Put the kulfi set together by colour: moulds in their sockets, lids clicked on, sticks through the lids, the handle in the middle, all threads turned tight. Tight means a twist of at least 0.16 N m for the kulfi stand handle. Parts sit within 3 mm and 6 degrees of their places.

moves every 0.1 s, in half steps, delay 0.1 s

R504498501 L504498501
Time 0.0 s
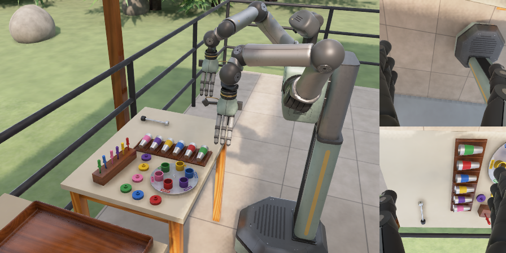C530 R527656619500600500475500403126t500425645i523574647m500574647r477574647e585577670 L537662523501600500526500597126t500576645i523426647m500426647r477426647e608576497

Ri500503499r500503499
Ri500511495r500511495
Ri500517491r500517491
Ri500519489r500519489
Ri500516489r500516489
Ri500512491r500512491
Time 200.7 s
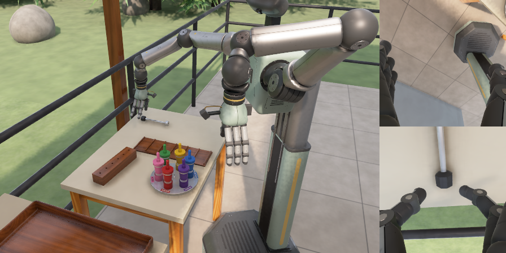C530 R433725687500600500465500406045t500468645i523598633m500530647r477601631e498616688 L532634455501600500482500598126t500576645i523426647m500426647r477426647e607548461

hold
hold
hold
R499516502
R497534503
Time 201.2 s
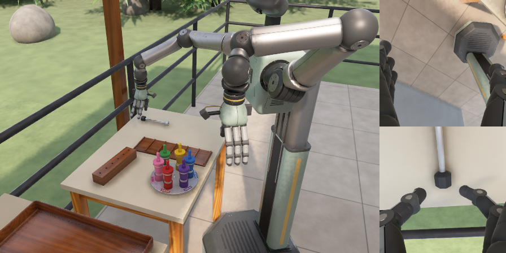C530 R432727687500600500465500406045t500468645i523598633m500530647r477601631e498617687 L532634455501600500482500598126t500576645i523426647m500426647r477426647e607548461

R497544501
R498544499
R500536500
R503524499
hold
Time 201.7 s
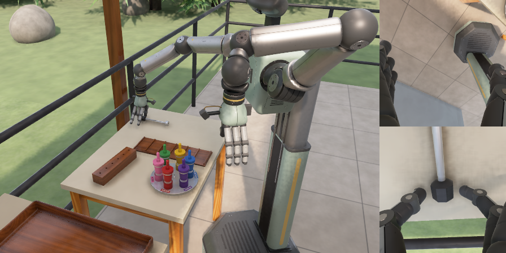C530 R431737687500600500465500406045t500468645i523598633m500530647r477601631e495624682 L532634455501600500482500598126t500576645i523426647m500426647r477426647e607548461

R503500499
R502498501
hold
Rt500502500m500498500r500502498
R502498501t500506500m500494500
R503498503t500509500m500491500
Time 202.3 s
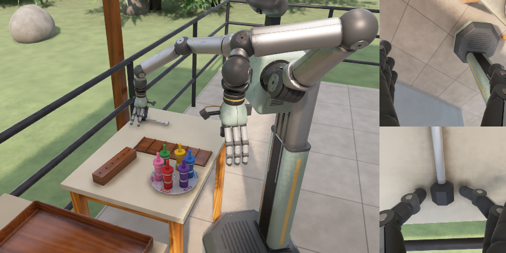C530 R431737687500600500465500406039t500471645i523598633m500527647r477600631e495624682 L532634455501600500482500598126t500576645i523426647m500426647r477426647e607548461

Rm500497500
Rt500505499i500503497m500494499r500501499
Rt500504499i500501499m500493498r500499501
Rt500504499i500499500r500497502
Ri500499501r500497502
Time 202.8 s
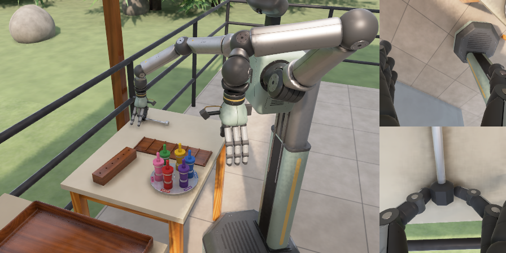C530 R432737687500600500465500406027t500476645i523595636m500521646r477597634e495624682 L532634455501600500482500598126t500576645i523426647m500426647r477426647e607548461

Rt500504499r500498502
Ri500501499m500495499r500495504
R502492501
R500472500r500498502
R495448502i500498501
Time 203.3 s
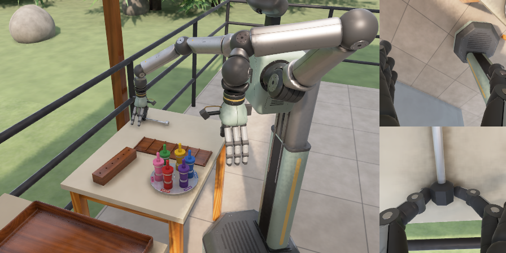C530 R431734688500600500465500406027t500477645i523595636m500521646r477593637e496623683 L532634455501600500482500598126t500576645i523426647m500426647r477426647e607548461

R483430506i500497502r500502498
R470420510i500496502
R460418514i500496502
R457420515
R463422513
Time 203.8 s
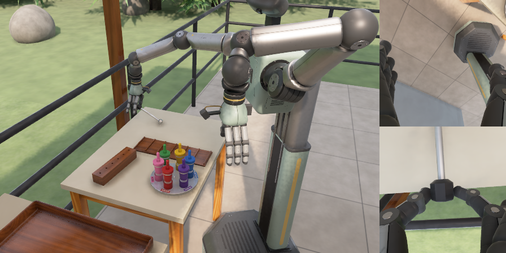C530 R421713691500600500465500406026t500477645i523589639m500521646r477590639e492615678 L532634455501600500482500598126t500576645i523426647m500426647r477426647e607548461

R473422509
R507436498500500500500
R539452488
R553472486
R549486485
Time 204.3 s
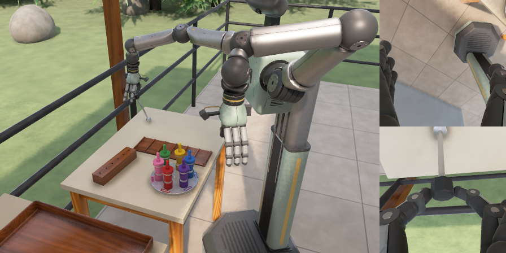C530 R426700690499600500465500406026t500477645i523589639m500521646r477590639e496606685 L532633455501600500482500598126t500576645i523426647m500426647r477426647e607548461

R538496485
R531500486
R529500488
R530500490
R529502492
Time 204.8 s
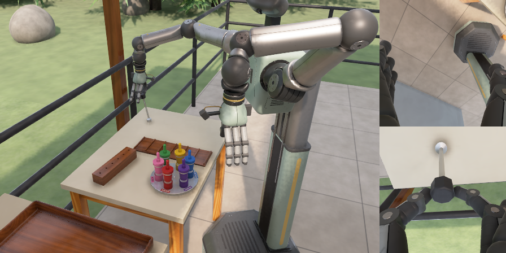C530 R434699686500600500465500406026t500477645i523589639m500521646r477590639e504604694 L532634454501600500482500598126t500576645i523426647m500426647r477426647e607548461

R528502494
R517502496
R505500498
hold
hold
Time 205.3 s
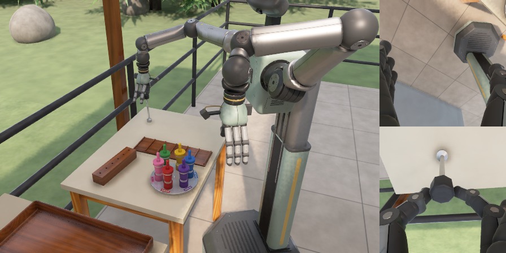C530 R437700685500600500465500406025t500477645i523589639m500520646r477590639e506605696 L532634455501600500482500598126t500576645i523426647m500426647r477426647e607548461

Rt500506499i500501500m500492498
Rt500513496m500481493
Rt500521491i500498502m500470485r500504497
Rt500523489i500494504m500470483r500502499
R503496499500498500500t500494504i500513490m500513507r500512490
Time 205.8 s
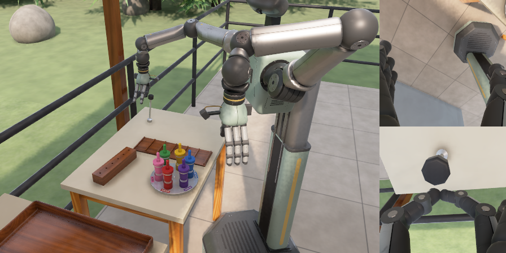C530 R437700685500600500465500406000t500490641i523587641m500502639r477591639e506605696 L532634455501600500482500598126t500576645i523426647m500426647r477426647e607548461

R505478493500492500500r500510492
R508458484500486500500i500511491r500506495
R515452467500476500500i500505495r500505496
R520452450500468500500e504470500
R522458440500464500500t500499500e500464494
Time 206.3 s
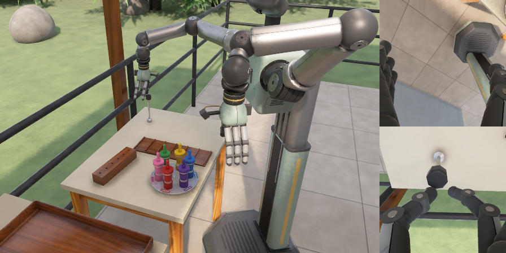C530 R439690679500600500482500402014t500483645i523601630m500515646r477602630e508600698 L532633455501600500482500598126t500576645i523426647m500426647r477426647e607548461

R522462438500464500500i500501500e498472493
R523466440498464499500e497480492
R523468442498462499500e497474490
R522472444500464500500e493468484
R522472444500464500500e493472484
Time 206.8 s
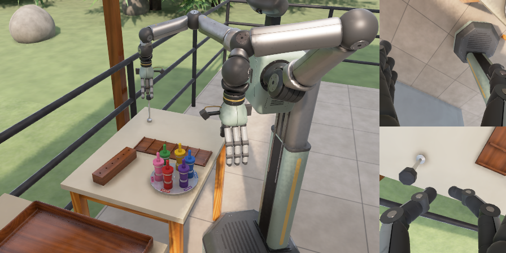C530 R446681661499600500520500402015t500482645i523603629m500515646r477603629e508592696 L532634455501600500482500598126t500576645i523426647m500426647r477426647e607548461

R521472446500462500500
R519474445501462498500
R519476445499464497500
R521478446498464499500e491472479
R521476448500464500500e492462476
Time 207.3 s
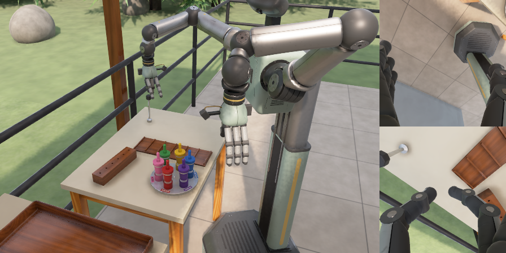C530 R451674646500600500553500415015t500482645i523602629m500515646r477603629e506586692 L532634455501600500482500598126t500576645i523426647m500426647r477426647e607548461

R520476450500464500500e491470475
R521478448498464499500e490480477
R521480448498462499500e490482477
R520480450500462500500
R517480451500464500500
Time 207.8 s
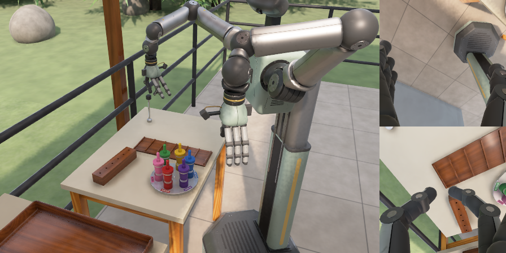C530 R455669633500600500577500437015t500482645i523602629m500515646r477603629e504579685 L532634455501600500482500598126t500576645i523426647m500426647r477426647e607548461

R520480450500464500500
R520480450500464500500
R520480450498462499500
R519482452498462499500
R520482450500462500500e490478466
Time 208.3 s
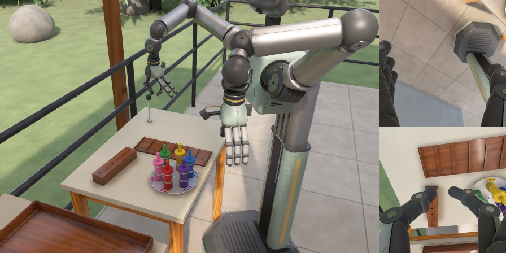C530 R461664617500600500596500471015t500482645i523602629m500515646r477603629e501575678 L532634454501600500482500598126t500576645i523426647m500426647r477426647e607548461

R520482450500464500500e489476461
R520484450500464500500e491480464
R520484450500464500500
R520484450498462499500
R519484447498462499500
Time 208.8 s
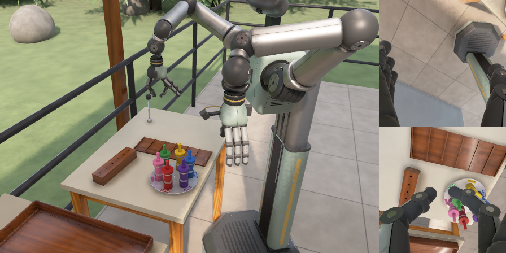C530 R465660604500600500600500503015t500482645i523602629m500515646r477603629e498569668 L532634454501600500482500598126t500576645i523426647m500426647r477426647e607548461

R520486450500464500500
R520486450500464500500
R521486448500464500500
R521486448500464500500e497482454
R521488448498464499500e499482454
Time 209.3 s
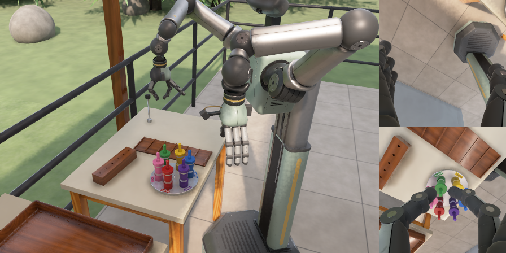C530 R471656588500600500592500540015t500482645i523602629m500515646r477603629e497565656 L532634454501600500482500598126t500576645i523426647m500426647r477426647e607548461

R521488446498462499500
R521488446500462500500
R522490444500464500500
R523492442498464499500
R523494442498464499500
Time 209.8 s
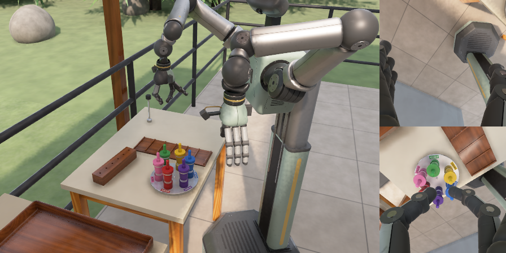C530 R476654573500600500574500567015t500482645i523602629m500515646r477603629e496561643 L532634454501600500482500598126t500576645i523426647m500426647r477426647e607548461

R523496442500464500500
R524500439499462502500
R525506437500462500500
R524512439500464500500e506498436
R523524442498464499500e500510440
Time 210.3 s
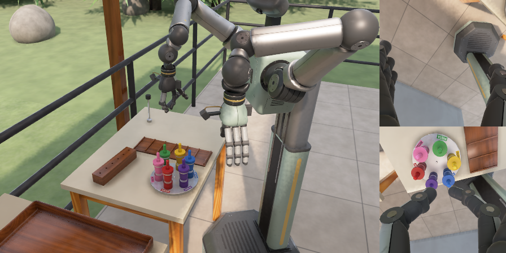C530 R482656554500600501543500590015t500482645i523602629m500515646r477603629e497560626 L532634454501600500482500598126t500576645i523426647m500426647r477426647e607548461

R520536450498466499500e493524448
R512540468498472499500e491526462
R507532488499480502500e493518480
R502516501
R503506503
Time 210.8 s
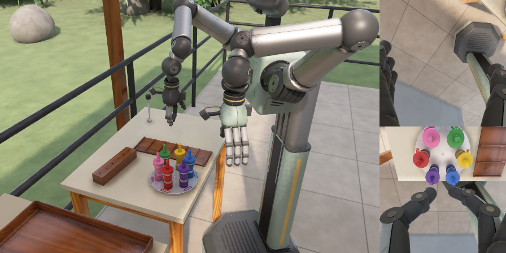C530 R485664548500600500525500597015t500482645i523602629m500515646r477603629e495565618 L532634454501600500482500598126t500576645i523426647m500426647r477426647e607548462

hold
hold
hold
hold
R500498504
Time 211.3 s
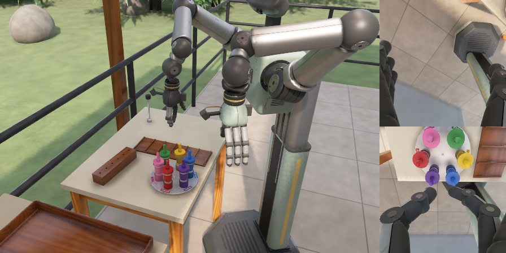C530 R485664547500600500526500597015t500482645i523602629m500515646r477603629e495565618 L532634454501600500482500598126t500576645i523426647m500426647r477426647e607548462

R502498507
hold
hold
hold
hold
R493500529500502500500t500497500m500503500
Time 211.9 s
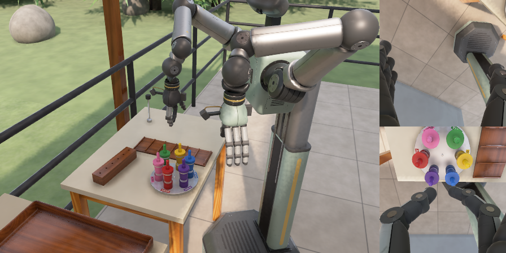C530 R485664548500600500526500597015t500482645i523602629m500515646r477603629e495565618 L532634454501600500482500598126t500576645i523426647m500426647r477426647e607548462

R484502562500504500500t500494500m500507500
R476506587498508499500t500491500m500510500
R471508600498510499500t500489500m500511500
R469510606500510500500t500490500m500510500
R470510602500510500500e503502581
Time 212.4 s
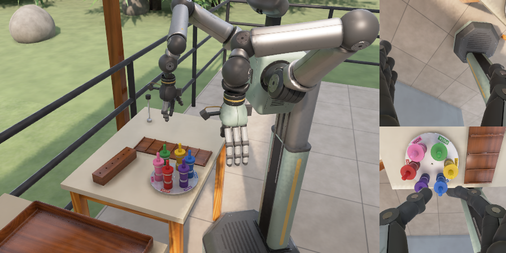C530 R477666570500600499532501595038t500471645i523602629m500528647r477603629e493566639 L532634455501600500482500598126t500576645i523426647m500426647r477426647e607548462

R470512604502510501500
R470510604502512501500
R469512606500512500500
R470512604500512500500
R469512606500512500500e522512571
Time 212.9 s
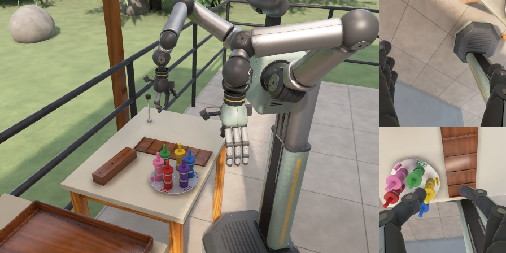C530 R468670599500600499543501590045t500468645i523602629m500531647r477603629e496569663 L532634454501600500482500598126t500576645i523426647m500426647r477426647e607548461

R470512602500512500500e521516566
R471512600500512500500e517536571
R470514604502512501500e519540568
R470514604502512501500e523528556
R470514604502514501500
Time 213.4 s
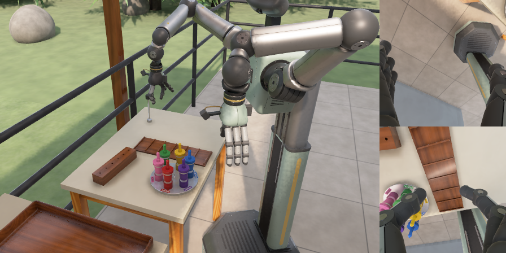C530 R460673624500600499552501586045t500468645i523602629m500531647r477603629e503576682 L532634454501600500482500598126t500576645i523426647m500426647r477426647e607548461

R471514600500514500500
R471514600500512500500
R470514602502512501500
R470516602502512501500
R469518600500510500500e511530526
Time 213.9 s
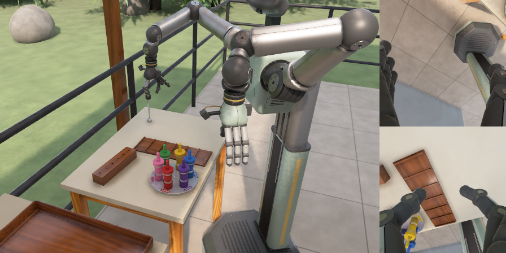C530 R451678655500600499563500578045t500468645i523602629m500531647r477603629e510583694 L532634455501600500482500598126t500576645i523426647m500426647r477426647e607548461

R469518600500510500500
R470522602502510501500
R471522594502510501500e500532511
R479524575502508501500
R485524554502506501500
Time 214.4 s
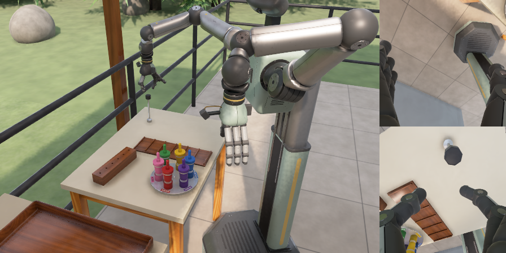C530 R443684679500600499569500572045t500468645i523602629m500531647r477603629e511591698 L532634455501600500482500598126t500576645i523426647m500426647r477426647e607548461

R493512528
R500502506
hold
hold
hold
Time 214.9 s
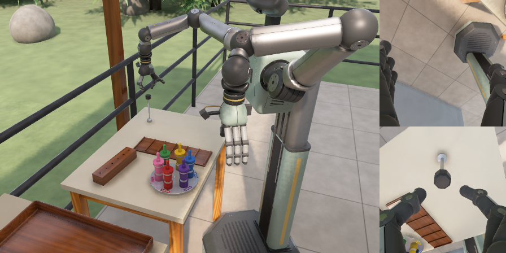C530 R441687684500600500570500571045t500468645i523602629m500531647r477603629e510592698 L532634455501600500482500598126t500576645i523426647m500426647r477426647e607548461

R502498501
R503498499
hold
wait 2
R503504499500506500500
R503512499500512500500
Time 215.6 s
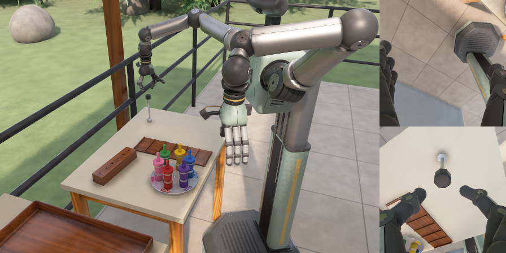C530 R441687684500600500572500569045t500468645i523602629m500531647r477603629e510592698 L532634455501600500482500598126t500576645i523426647m500426647r477426647e607548461

R503522497500516500500
R503530497499518502500
R503538499499516502500e495530502
R503542499500510500500e492530499
R502534501
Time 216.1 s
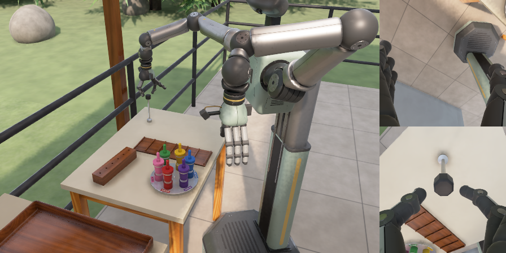C530 R442696684500600500580500559045t500468645i523602629m500531647r477603629e509598698 L532634455501600500482500598126t500576645i523426647m500426647r477426647e607548461

R503522499
R503510499
R503502499
hold
hold
Rt500502500m500498500
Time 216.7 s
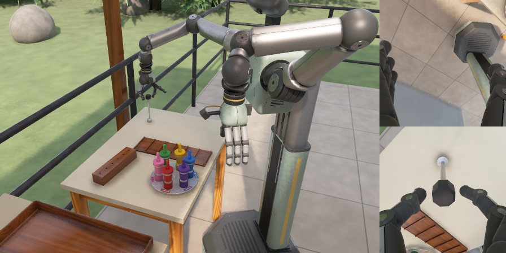C530 R441700684500600500580500559045t500468645i523602629m500531647r477603629e509599698 L532634455501600500482500598126t500576645i523426647m500426647r477426647e607548461

Rt500506500m500495500
Rt500509500m500492500
Rt500511500m500490500
Rt500505500m500492500
Rt500507498i500499501m500490497r500499501
Rt500516494i500497503m500476490r500496503
Rt500525489i500494505m500465482r500493506
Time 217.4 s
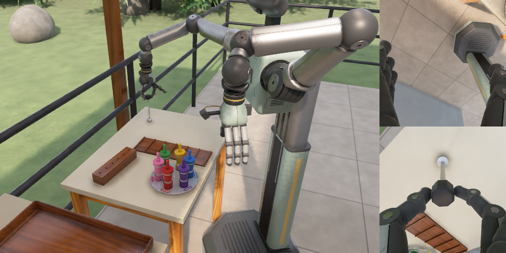C530 R441700684500600500580500559026t500477645i523601630m500521646r477601631e509599698 L532634455501600500482500598126t500576645i523426647m500426647r477426647e607548461

R503494499t500525488i500492506m500464481r500494505
R503482499t500526488i500494505m500463481r500494505
R503466499t500525489i500494505r500494505
R503448499i500493504r500494504
R503438499i500495503
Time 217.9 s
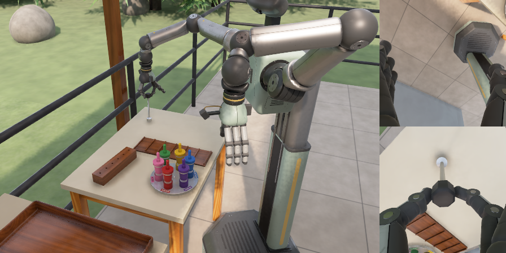C530 R442693684500600500580500559024t500479644i523591639m500521646r477592638e510597699 L532634455501600500482500598126t500576645i523426647m500426647r477426647e607548461

R501442498i500495503r500496502
R502458501i500493504r500495503
R502478501r500494503
Rr500494503
Ri500497502r500495502
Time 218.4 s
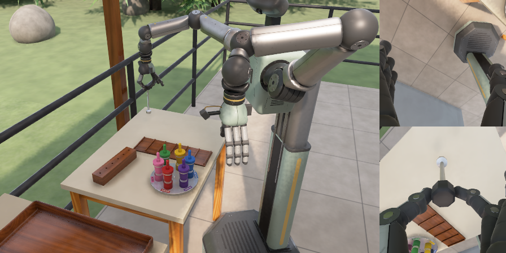C530 R441684684500600500580500559024t500479644i523583643m500521646r477584642e511594699 L532634455501600500482500598126t500576645i523426647m500426647r477426647e607548461

Ri500497501r500495502
R503496497
R509480482500494500500
R515462463500488500500i500498501r500498501
R522454438500482500500
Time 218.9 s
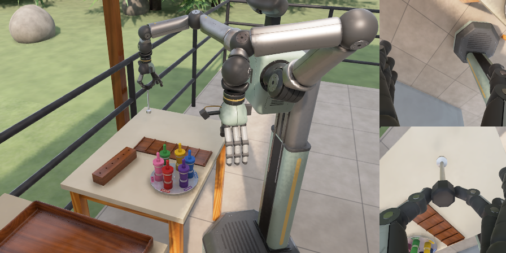C530 R443681680500600500578500563024t500479644i523579645m500521646r477579644e512592699 L532634455501600500482500598126t500576645i523426647m500426647r477426647e607548461

R529454417500478500500
R533458406500474500500e493470484
R532464403500472500500e491456475
R532466403500472500500e485458468
R534468404500470500500e484468470
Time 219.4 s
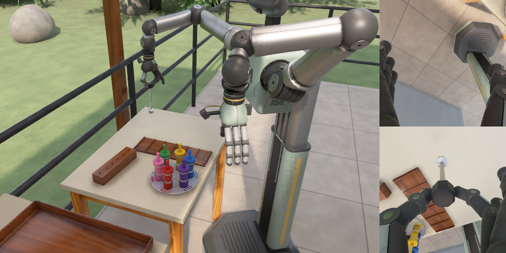C530 R451670655500600501560500580024t500479644i523578645m500521646r477578645e510584695 L532634455501600500482500598126t500576645i523426647m500426647r477426647e607548461

R534470404500468500500e482462463
R533472406498470499500e482454454
R534472404498468499500e479460451
R534476404500468500500e477470450
R534478404500468500500e474474445
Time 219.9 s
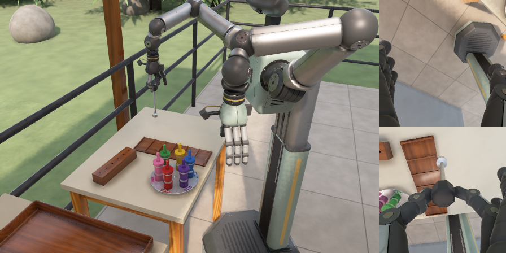C530 R459663628499600501534499594024t500479644i523578645m500521646r477578645e505573683 L532634455501600500482500598126t500576645i523426647m500426647r477426647e607548461

R533478401500468500500e474474440
R533478401498466499500e474474434
R534480404498468499500e479476434
R534482402500468500500
R534484404500468500500
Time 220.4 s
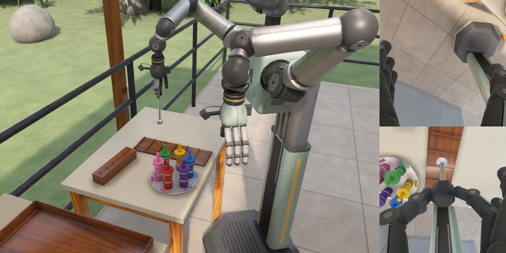C530 R467659604499600501506499600024t500479644i523578645m500521646r477578645e499566665 L532634454501600500482500598126t500576645i523426647m500426647r477426647e607548461

R533486401500468500500
R534490404498470499500
R534492402498470499500
R534494404499470502500e496486412
R534498404499472502500e499488409
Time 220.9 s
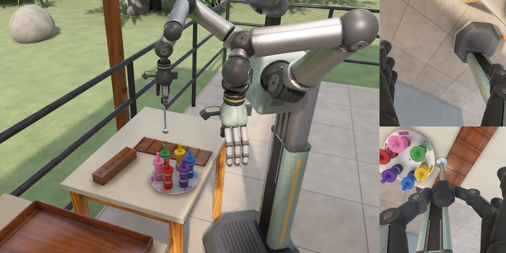C530 R476656576499600501476498597024t500479644i523578645m500521646r477578645e495562642 L532634454501600500482500598126t500576645i523426647m500426647r477426647e607548461

R533504406498472499500e498498411
R532516407498474499500
R529528415499476502500
R520536443499482502500
R511536472498488499500
